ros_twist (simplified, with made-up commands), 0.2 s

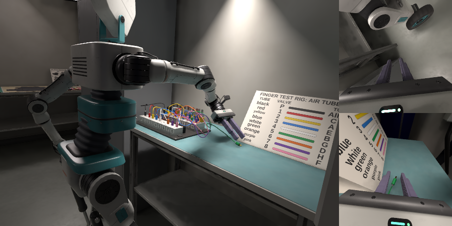R 573 -355 896, -10 -81 -57, -99 13 0, 38. L 64 372 513, 49 -19 -85, -77 36 -52, 30. Base. Camera -325 -834 1207, 65 73 -21, 75 -65 5

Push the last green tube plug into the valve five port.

right_twist: {linear: {x: 0.017, y: 0.023, z: -0.086}, angular: {x: 0.00, y: 0.00, z: 0.00}}
right_gripper: {position: 0.027}
left_twist: {linear: {x: 0.000, y: 0.000, z: 0.000}, angular: {x: 0.00, y: 0.00, z: 0.00}}
left_gripper: {position: 0.030}
cmd_vel: {linear: {x: 0.000, y: 0.000}, angular: {z: 0.00}}
